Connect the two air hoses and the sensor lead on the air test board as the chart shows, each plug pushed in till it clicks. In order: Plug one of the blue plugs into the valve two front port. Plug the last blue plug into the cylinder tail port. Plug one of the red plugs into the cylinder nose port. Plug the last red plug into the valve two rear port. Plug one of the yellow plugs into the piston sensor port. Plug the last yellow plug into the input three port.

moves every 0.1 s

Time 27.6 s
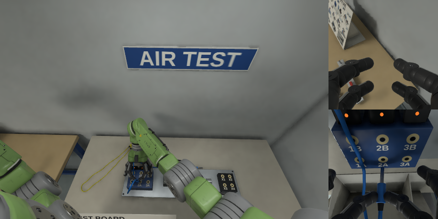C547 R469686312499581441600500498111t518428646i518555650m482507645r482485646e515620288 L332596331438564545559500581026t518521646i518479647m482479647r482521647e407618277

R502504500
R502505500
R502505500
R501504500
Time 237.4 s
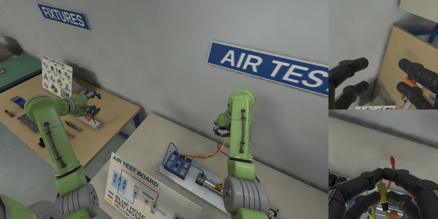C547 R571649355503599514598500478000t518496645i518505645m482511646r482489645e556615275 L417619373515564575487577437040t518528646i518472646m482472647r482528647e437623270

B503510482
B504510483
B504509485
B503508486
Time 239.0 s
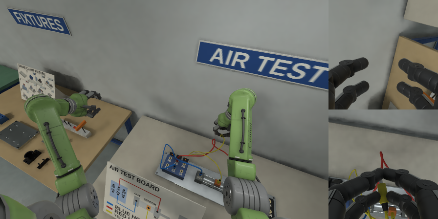C547 R571649355503599514598500478000t518496645i518505645m482511646r482489645e556615275 L417619373515564575487577437040t518528646i518472646m482472647r482528647e437623270

B503509484
B503510483
B503510483
B503510483
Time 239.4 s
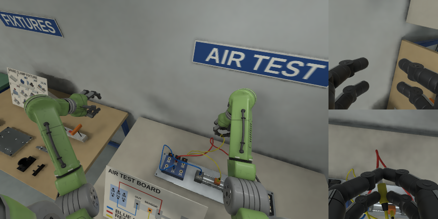C547 R571649355503599514598500478000t518496645i518505645m482511646r482489645e556615275 L417619373515564575487577437040t518528646i518472646m482472647r482528647e437623270

B503510483
B504509483
B504509484
B503508486
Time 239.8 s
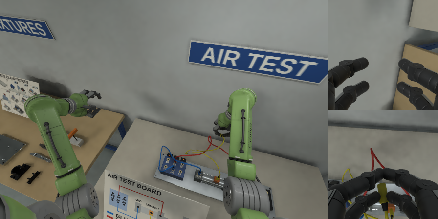C547 R571649355503599514598500478000t518496645i518505645m482511646r482489645e556615275 L417619373515564575487577437040t518528646i518472646m482472647r482528647e437623271

B502507488
B502506490
B502505492
B501503495
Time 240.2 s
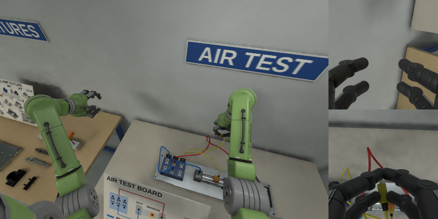C547 R571649354503599514598500478000t518496645i518505645m482511646r482489645e556615275 L417619373515564575487577437040t518528646i518472646m482472647r482528647e437623270

hold
B500501497
B501504493
B502506490
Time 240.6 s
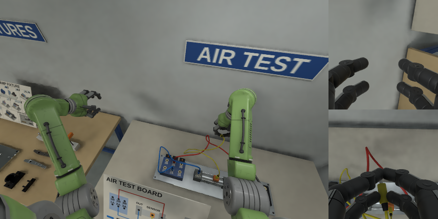C547 R571649355503599514598500478000t518496645i518505645m482511646r482489645e556615275 L417619373515564575487577437040t518528646i518472646m482472647r482528647e437623270

B502506490
B502504493
hold
hold
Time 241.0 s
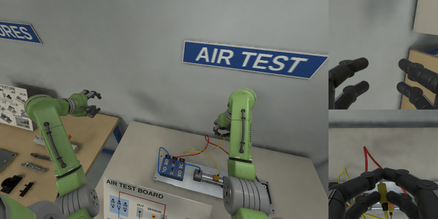C547 R571649354503599514598500478000t518496645i518505645m482511646r482489645e557615275 L417619373515564575487577437040t518528646i518472646m482472647r482528647e438623270

hold
hold
hold
hold
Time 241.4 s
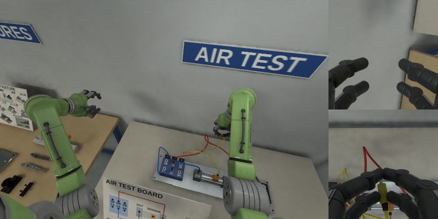C547 R571649355503599514598500478000t518496645i518505645m482511646r482489645e556615275 L417619373515564575487577437040t518528646i518472646m482472647r482528647e437623271

hold
R508502497
R520505493501501500500
R533509488502502499500
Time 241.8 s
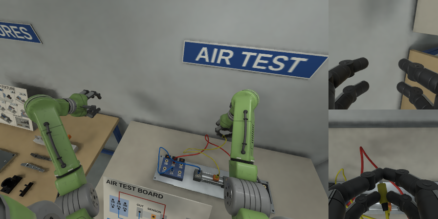C547 R575650353503599514597500477000t518496645i518505645m482511646r482489645e558616274 L417619373515564575487577437040t518528646i518472646m482472647r482528647e437623270

R542511484503502499500
R545514479504502499500
R545515475504502499500
R541517471502502499500e507516484 Le500499501
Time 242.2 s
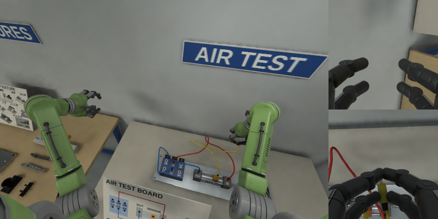C547 R593656346504598519597501475000t518496645i518505645m482511645r482489645e561621268 L417619373515564575487577437040t518528646i518472646m482472647r482528647e437623270

R538517469499502499500
R536518467495503501500
R535518465491505502500
R532520463485506504500
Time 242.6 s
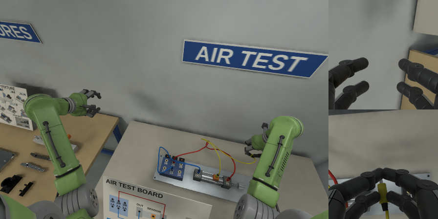C547 R608663333503599513595500470000t518496645i518505645m482511645r482489646e565623264 L417618373515564575487577437040t518528646i518472646m482472647r482528647e437622271

R528520462480507506500
R523522461476508507500
R517524459473508508500
R509528459471509509500e523481521
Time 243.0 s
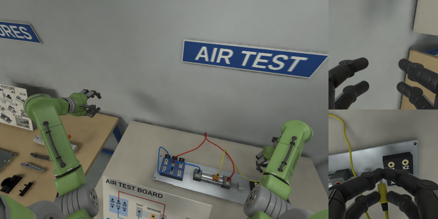C547 R618673316493598480592499460000t518496645i518505645m482511645r482489646e573618269 L417618373515564575487577437040t518528646i518472646m482472647r482528647e437622271

R504532462471509509500 Le500500500
R501534474474508507500
R500534486478506506500
R501524496485504504500
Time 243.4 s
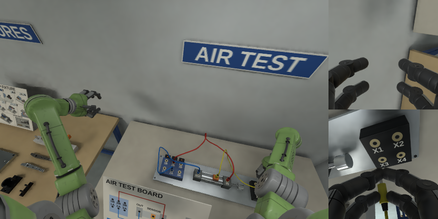C547 R619687303477582447587493451000t518496645i518505645m482511645r482489646e584614281 L417619373515564575487577437040t518528646i518472646m482472647r482528647e437623271

R500517499491503502500
R499508500
R498502499500500500500
hold
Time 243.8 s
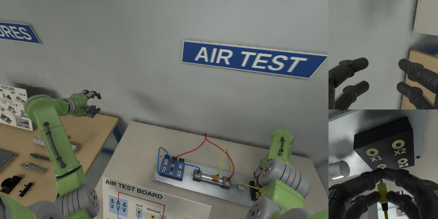C547 R619692303474576441586490450000t518496645i518505645m482511645r482489646e588614286 L417619373515564575487577437040t518528646i518472646m482472647r482528647e437623270

hold
hold
R500499500
hold
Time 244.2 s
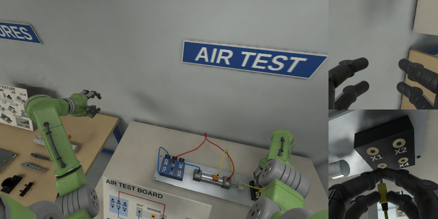C547 R619692303474576441586491450000t518496645i518505645m482511645r482488646e588614286 L417619373515564575487577437040t518528646i518472646m482472647r482528647e437623270

R499499500
hold
hold
hold
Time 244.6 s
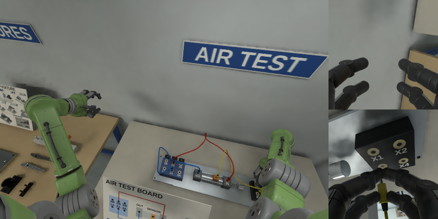C547 R619692303474576441586491450000t518496645i518505645m482511645r482489646e588614286 L417619373515564575487577437040t518528646i518472646m482472647r482528647e437623270

hold
Rt500487501i500507500
Rt500483503i500509502
Rt500476506i500515505
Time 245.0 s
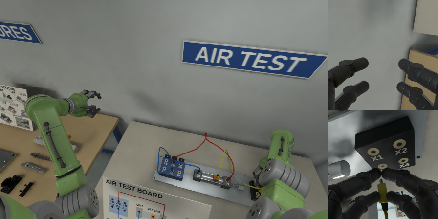C547 R619692303474576441586491450006t518486646i518508645m482511645r482489646e588614286 L417619373515564575487577437040t518528646i518472646m482472647r482528647e437623270

Rt500476504i500515505
Rt500476501i500515503
Rt500475499i500516502
Rt500475497i500516502
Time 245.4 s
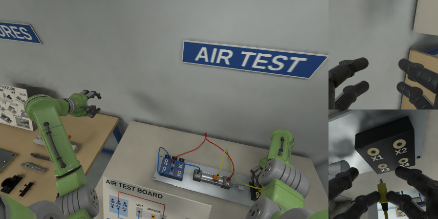C547 R619692303474577441586491450056t518454650i518527650m482511645r482488646e588614286 L417619373515564575487577437040t518528646i518472646m482472647r482528647e437623270

Rt500481497i500516501
Rt500487498i500516500
Rt500492499i500516499
hold
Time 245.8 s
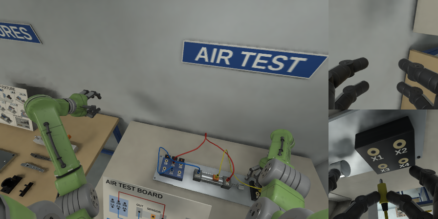C547 R619692303474576441586491450098t518433647i518547651m482511645r482488646e588614286 L417619373515564575487577437040t518528646i518472646m482472647r482528647e437623270

hold
hold
hold
hold
R498499498
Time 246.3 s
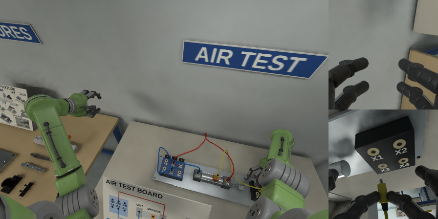C547 R619692303474577441586491450105t518432647i518552650m482511645r482488646e588614286 L417619373515564575487577437040t518528646i518472646m482472647r482528647e437623270

hold
hold
hold
R500499499t500499501i500513497
Ri500516496
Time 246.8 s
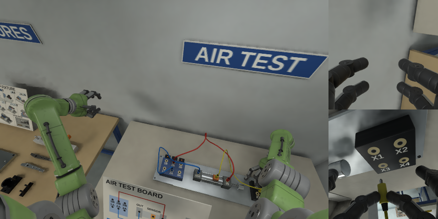C547 R619692303474576441586491450108t518431647i518555650m482511645r482488646e588614286 L417619373515564575487577437040t518528646i518472646m482472647r482528647e437623270

Rt500498501i500516496
Rt500496500i500511497
Rt500494499i500508498
Rt500493498i500507498
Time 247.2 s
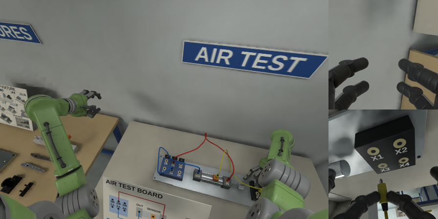C547 R619692303474576441586491450126t518426647i518572646m482511645r482488646e588614286 L417619373515564575487577437040t518528646i518472646m482472647r482528647e437623270

Ri500506498
hold
hold
R499500499
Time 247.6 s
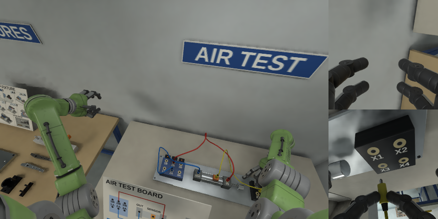C547 R619692303474576441586491450126t518422646i518578644m482511645r482489646e588614286 L417619373515564575487577437040t518528646i518472646m482472647r482528647e437623270

R500502499499500499500
R501504498499500498500
R501505498499500498500
R500506498499500498500
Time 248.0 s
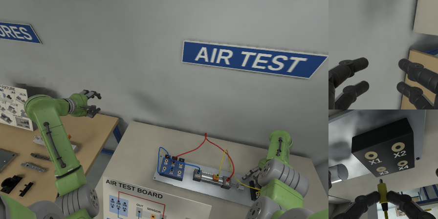C547 R619694303475576440586488450126t518422646i518578644m482511645r482488646e588615286 L417619373515564575487577437040t518528646i518472646m482472647r482528647e437623270

R500505499
R500505498499500499500
R501505498
R500505498500500499500
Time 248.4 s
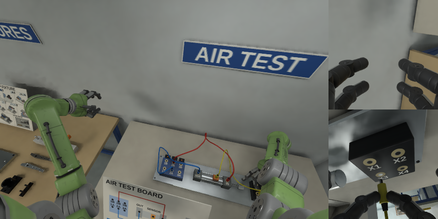C547 R620696302476575439585486450126t518422646i518578644m482511645r482488646e589616287 L417619373515564575487577437040t518528646i518472646m482472647r482528647e437623270

R500504499
R499504499
R499503499
R499503499
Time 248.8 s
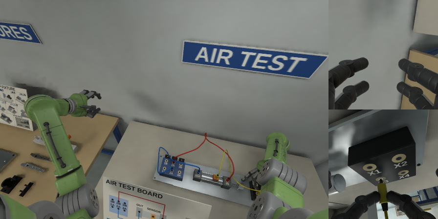C547 R620698302477576439585486450126t518422646i518578644m482509645r482491645e589617288 L417619373515564575487577437040t518528646i518472646m482472647r482528647e437623270

R500502499
Ri500504499
hold
Ri500503499
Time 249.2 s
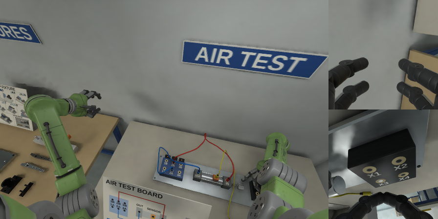C547 R620699302477576439585486450126t518422646i518582643m482505643r482495643e589617288 L417619373515564575487577437040t518528646i518472646m482472647r482528647e437623270

hold
hold
hold
hold
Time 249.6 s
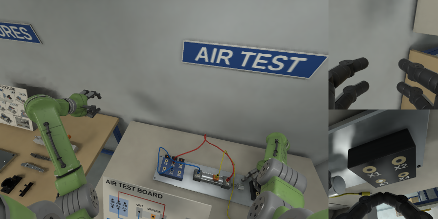C547 R620699302477576439585486450126t518422646i518582643m482505643r482495643e589617288 L417619373515564575487577437040t518528646i518472646m482472647r482528647e437623270

hold
R499501499
R499503499
R499505499
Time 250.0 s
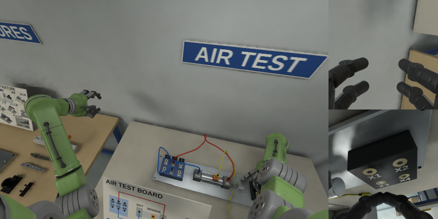C547 R620700302477576439585486450126t518422646i518582643m482505643r482495643e589617288 L417619373515564575487577437040t518528646i518472646m482472647r482528647e437623270

R499505499
R499504499
R499504499
R500503499
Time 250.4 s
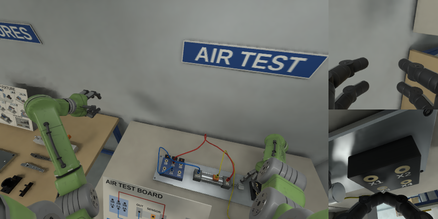C547 R620702302477576439585486450126t518422646i518582643m482505643r482495643e590617289 L417619373515564575487577437040t518528646i518472646m482472647r482528647e437623270

R499503499
hold
R499500499t500498499
Rt501496497
Rt502493496
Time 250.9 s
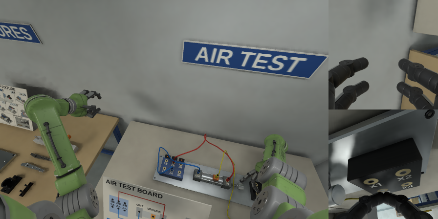C547 R620703302477576439585486450126t518420645i518582643m482505643r482495643e590617289 L417619373515564575487577437040t518528646i518472646m482472647r482528647e437623270

Rt502493496
R499501499t502494497
R499502499t500499500
Rt499505503
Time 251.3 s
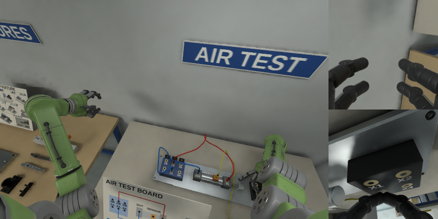C547 R620703302477576439585486450126t519413641i518582643m482505643r482495643e591617290 L417619373515564575487577437040t518528646i518472646m482472647r482528647e437623270

Rt498511506
Rt499515508
Rt500517508
R499501497t502515506
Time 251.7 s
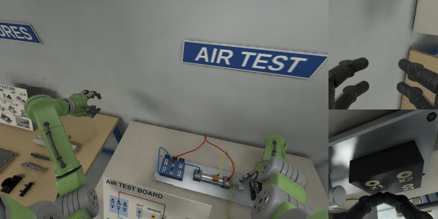C547 R620703303476576440585487450126t516422646i518582643m482505643r482495643e591617290 L417619373515564575487577437040t518528646i518472646m482472647r482528647e437623270

R500503497t504511503
R500504497t506504500
R500504497t507498498
Rt509493496
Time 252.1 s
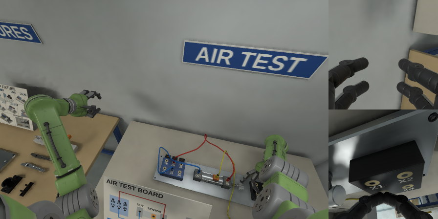C547 R620704303476576440586488450126t517423645i518582643m482505643r482495643e592617291 L417619373515564575487577437040t518528646i518472646m482472647r482528647e438623271

R499504498t510492496
Rt509497499
Rt506502502
R497505499t503505503
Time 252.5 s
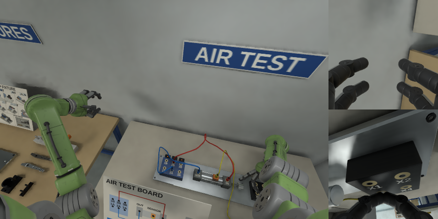C547 R620704303475576440586489451126t521416643i518582643m482505643r482495643e592617291 L417619374515564575487577437040t518528646i518472646m482472647r482528647e437623271

R498507499t500508504
Rt498507503
Rt497503500
Rt497503500
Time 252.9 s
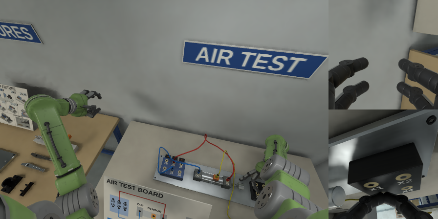C547 R621704303475576440586488450126t518417643i518582643m482505643r482496642e593616292 L417619374515564575487577437040t518528646i518472646m482472647r482528647e438623271

Rt499506502
R498504497t502517504i500489504m500491495r500509496
R498492498500500500500t502522504i500483504m500516504r500483504
R499476498501499500500t502525503i500482503
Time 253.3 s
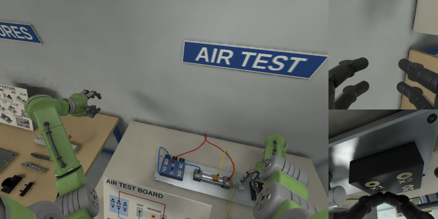C547 R620703303475576440586488450126t517431646i518573646m482507643r482493643e592617290 L417619373515564575487577437040t518528646i518472646m482472647r482528647e437623270

R501461500501497501500t501520501i500486501
R500455500502494503500t501517500i500488500
R500466502503487508500t500517500i500489500e496487499
R500481505504480513500t500513500i500489500e498496504
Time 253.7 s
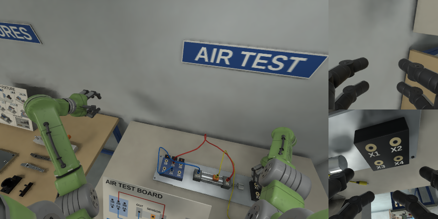C547 R621688304478578441591494458083t519456647i518555647m482520647r482479646e587612286 L417619373515564575487577437040t518528646i518472646m482472647r482528647e437623270

R502490508505477515500t500512500i500488500e500501506 Le499500502
R503494508506476516500t500512500i500488500e501499506
R503496507506476516500t500512500i500488500
R502496505506476515500t500511500i500488500e500497505
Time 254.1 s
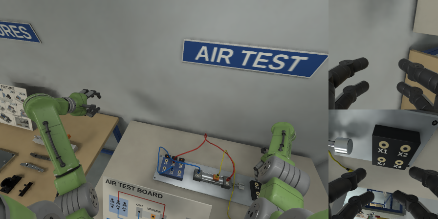C547 R622684307481578440598518492053t518472647i518541647m482521647r482479646e587612287 L417618373515564575487577437040t518528646i518472646m482472647r482528647e437622270

R502496505506476515500t500505500i500488500e499497505
R502496504505476515500t500503500i500488500
R502497504505475515500i500488500
R502497504505476515500t500504499i500498499m500496499r500504499e498499503
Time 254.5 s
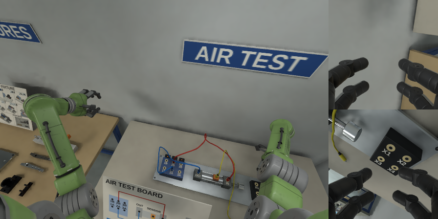C547 R623683310485578440588538528032t518478647i518527647m482521647r482479646e587612289 L417618373515564575487577437040t518528646i518472646m482472647r482528647e437622270

R501497504504476515500t500508498i500495498m500491497r500510498e499496503
R501497503504476515500t500499500i500496500m500501500r500499501e498497503
R500497502504475515500t500497501r500496501
R500496501504475515500e495502500
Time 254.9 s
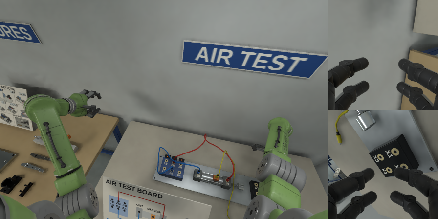C547 R624683311489579440562553558026t518480646i518522646m482519646r482481646e586612289 L417619373515564575487577437040t518528646i518472646m482472647r482528647e437623270

R499496501503475515500e495501500
R498497500503475514500e495500499
R498497500503475514500 Le499502502
R498496500503475515500e495499498 Le499504503
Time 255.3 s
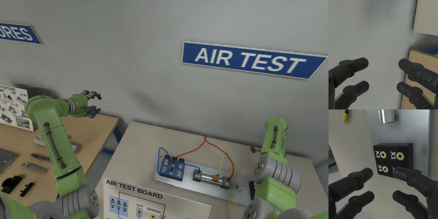C547 R624682312494580440525559577026t518479647i518521647m482521646r482479646e583614288 L417619373515564575487577437040t518528646i518472646m482472647r482528647e437623270

R497497499502475515500
R496496499501476515500e495497498 Le500501501
R495497498501476515500
R495496498501475515500
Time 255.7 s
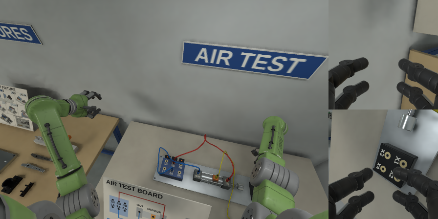C547 R623681312498581441484558580026t518479647i518521647m482521646r482479646e581614287 L417620373515564575487577437040t518528646i518472646m482472647r482528647e437624270

R495497497501475514500
R494497497500475514500
R494497497500475514500
R493497498500475515500
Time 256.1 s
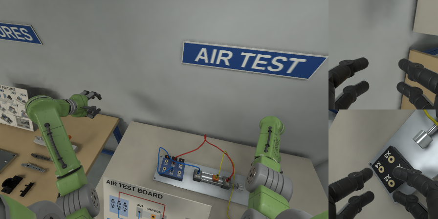C547 R621680311503581442445550567026t518479647i518521647m482521646r482479646e577617284 L417620373515564575487577437040t518528646i518472646m482472647r482528647e437624271

R494497498500475515500
R494497498499475514500
R493498498498475514500
R493498498498475514500
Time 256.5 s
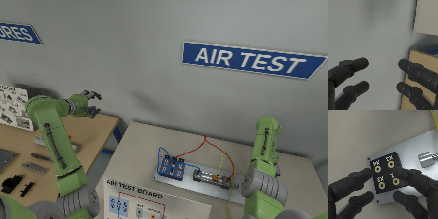C547 R618679311507581442415535540026t518479647i518521647m482521646r482479646e574620281 L417620373515564575487577437040t518528646i518472646m482472647r482528647e437624271

R494498498498476514500
R494498499498476514500
R494498500498475514500
R494499500498475513500
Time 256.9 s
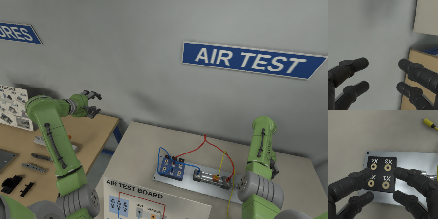C547 R616679311511582443402517505026t518479647i518521647m482521646r482479646e571622279 L417620373515564575487577437040t518528646i518472646m482472647r482528647e437624271

R494499500498478512500
R495499500498482510500
R497499500498487507500
R498499500499491504500
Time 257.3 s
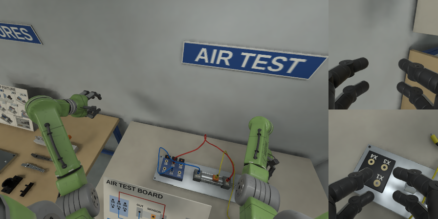C547 R614679312514582444402502478026t518479647i518521647m482521646r482479646e569623278 L417620373515564575487577437040t518528646i518472646m482472647r482528647e437624271

R499499499500496502500
hold
hold
B498497498
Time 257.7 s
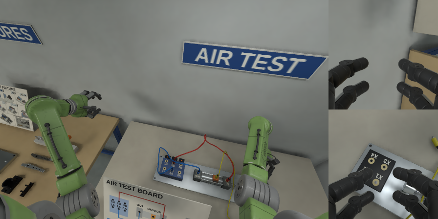C547 R614679312515582445403500475026t518479647i518521647m482521646r482479646e569623278 L417620373515564575487577437040t518528646i518472646m482472647r482528647e437624271

B492488494
B483476487
B474465481
B468457476
